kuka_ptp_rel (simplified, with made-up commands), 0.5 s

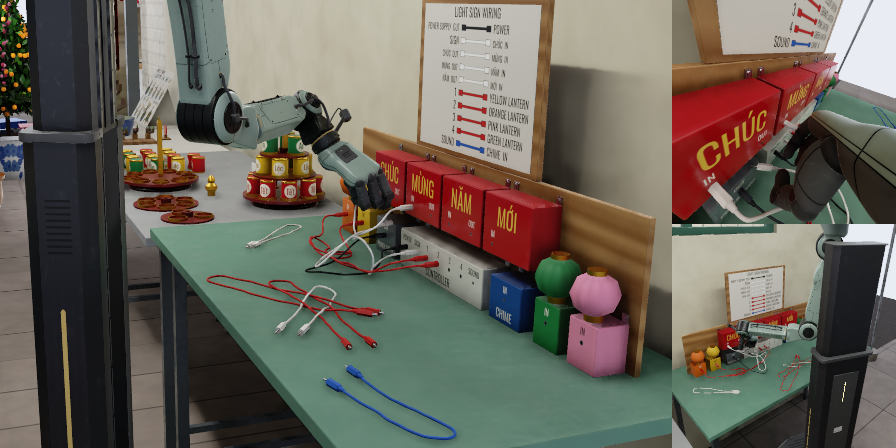R joints -63 3 89 -42 -90 122, 425 326 118, 31 24 -92, 61 -79 -1, 9, tips 22 37 129, 24 76 130, 8 53 90, -13 48 79. Torso joints 834. Base. Camera 313 -1598 546, 1 97 -23, 100 -1 2

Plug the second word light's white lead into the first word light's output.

PTP_REL {A1 1.92, A2 2.18, A3 -7.17, A4 -0.26, A5 5.33, A6 0.93}
GRIP(9.1)
